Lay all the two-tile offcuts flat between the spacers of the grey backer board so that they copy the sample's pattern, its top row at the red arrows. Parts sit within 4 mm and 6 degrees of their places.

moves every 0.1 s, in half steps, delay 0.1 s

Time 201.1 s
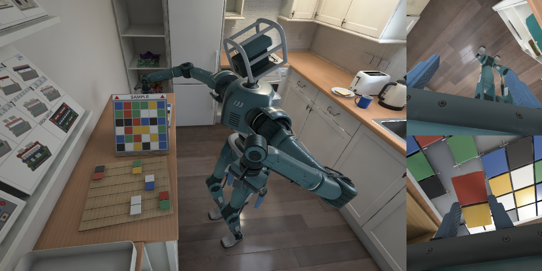C539 R404700575501600500505500600046e477627576 L537651354500600500434500575110e604628343

R494542506500488500500
R495526504500492500500
R498512501
R500504500
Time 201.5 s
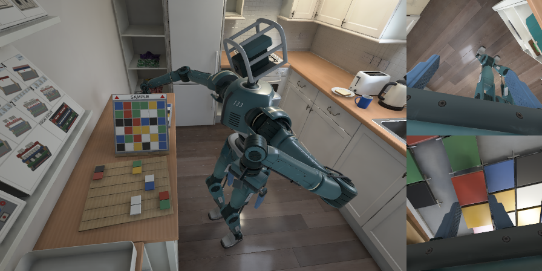C539 R402710576500600500494500600046e473631572 L537651354500600500434500575110e604628343

hold
hold
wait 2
R499498498
R499498496
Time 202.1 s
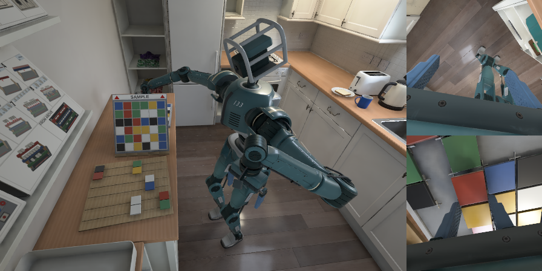C539 R402711577500600500494500600046e473631572 L537651354500600500434500575110e604628343

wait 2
R500500500
hold
R500506500
R501518504
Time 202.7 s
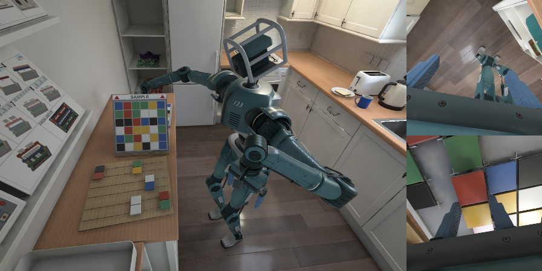C539 R402710576500600500494500600046e473631572 L537651354500600500434500575110e604628343

R501526504502500499500
R501520502
R500512500
hold
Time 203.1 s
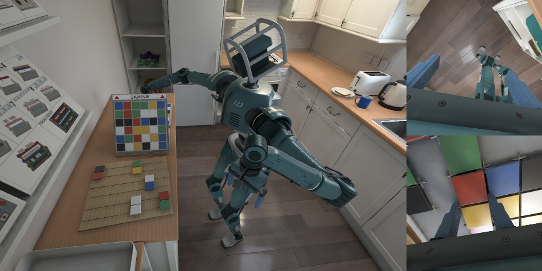C539 R402715577500600501494499600046e472633571 L537651354500600500434500575110e604628343

R500502500500500500511
hold
hold
hold
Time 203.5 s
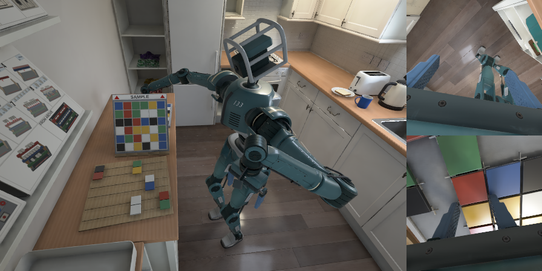C539 R402715577500600500494500600056e472634571 L537651354500600500434500575110e604628343

hold
hold
R500488500
R499472498
R498456494500506500500
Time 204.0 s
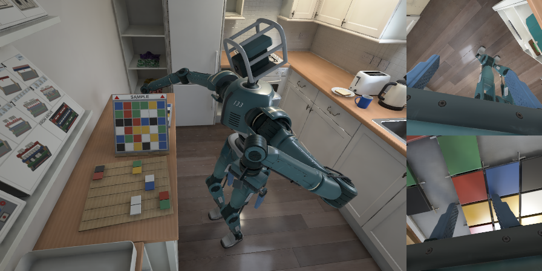C539 R402714577500600501494499600057e472633571 L537651354500600500434500575110e604628343

R495444491500512500500
R493422485500518500500e506464511
R491402478500522500500e504460507
R490384474500528500500e506458505
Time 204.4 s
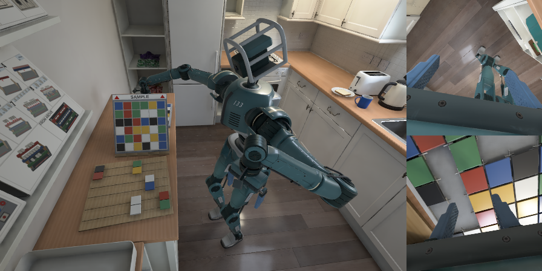C539 R401699574500600500504500600057e474628573 L537651354500600500434500575110e604628343

R487376473500530500500e501458497
R488372470500532500500
R489372466499532498500
R488372462499532498500
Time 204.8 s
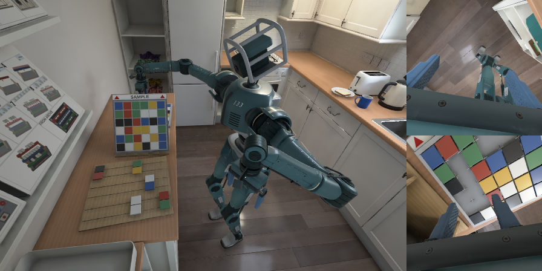C539 R399672568500600500527500596057e474619573 L537651354500600500434500575110e604628343

R488376456500532500500
R489378445500532500500
R490386434502530499500
R492402414502528499500
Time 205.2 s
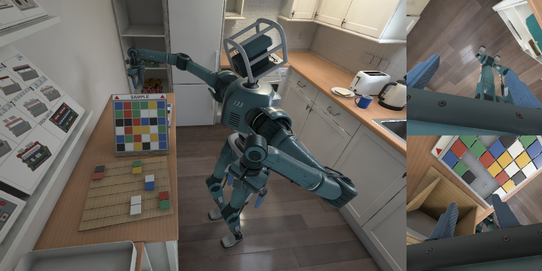C539 R397645558500600500549500587057e471609567 L537651354500600500434500575110e604628343

R495424397500528500500
R498450381500524500500e480464443
R501474370499520498500
R504492365500518500500
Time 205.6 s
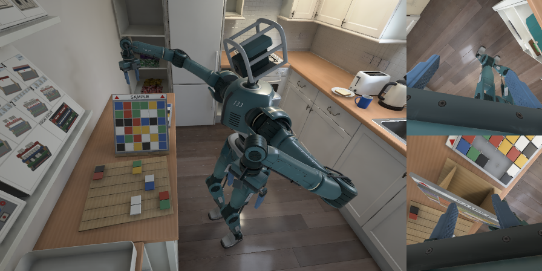C539 R397630535500600501565500576057e466600554 L537651354500600500434500575110e604628343

R506506364500518500500
R508516365500518500500
R511522367498516501500
R513530368498516501500
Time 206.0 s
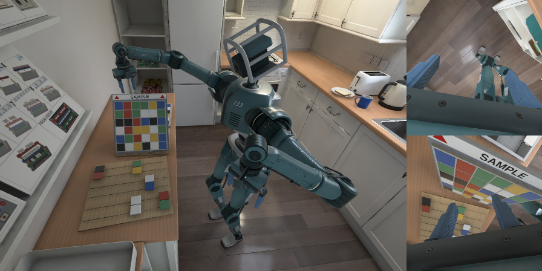C539 R398632505500600501575499566057e461598542 L537651354500600500434500575110e604628343

R516538369497516499500
R517546375500516500500
R520554378500516500500
R527564385500516500500
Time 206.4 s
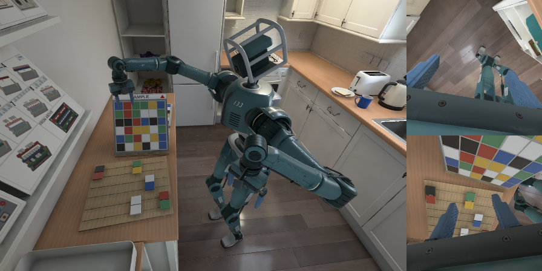C539 R402641478500600501582500557057e458600527 L537651354500600500434500575110e604628343

R533574393498516501500
R539582404498514501500
R543590411500514500500e496528455
R545596417500516500500
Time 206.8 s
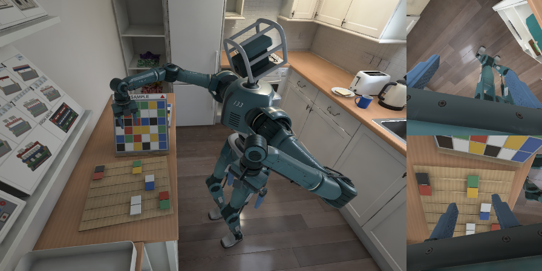C539 R409657455500600500588500547057e456607515 L537651354500600500434500575110e604628343

R546598420498516501500
R547600424498514501500
R548602426500514500500
R549604428500514500500
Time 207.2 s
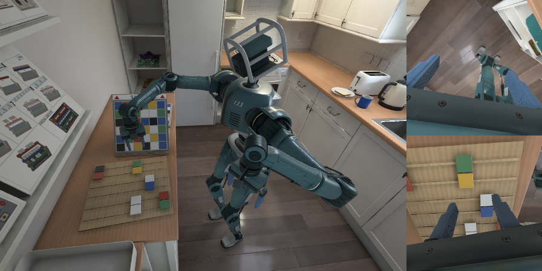C539 R419679438500600500593500537057e456615504 L537651354500600500434500575110e604628343

R547604431500514500500
R543594438498512501500
R538582448498510501500
R531566459500508500500
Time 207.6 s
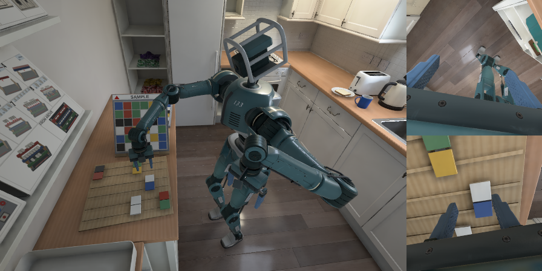C539 R429700424500600500596500527057e459627491 L537651354500600500434500575110e604628343

R525552467500506500500
R516534476500504500500
R508522487
R505510494498502501500
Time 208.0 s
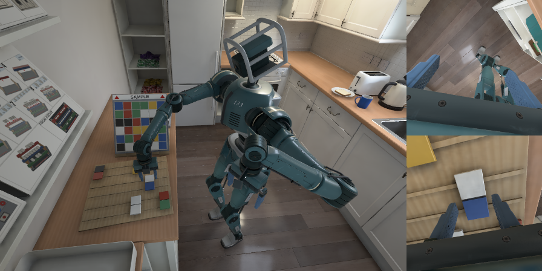C539 R433710417501600501597499523057e464635483 L537651354500600500434500575110e604628343

hold
R500500500500500500500
R500500500
hold
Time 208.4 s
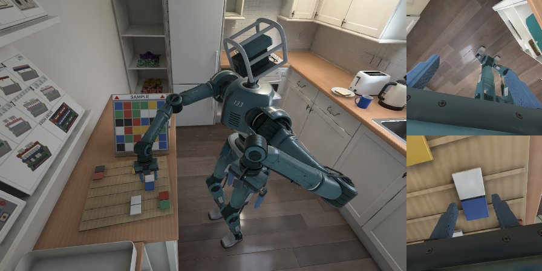C539 R434711417500600500597500523057e464635482 L537651354500600500434500575110e604628343

R498502501
R496514501500502500500
R496528501
R498526501
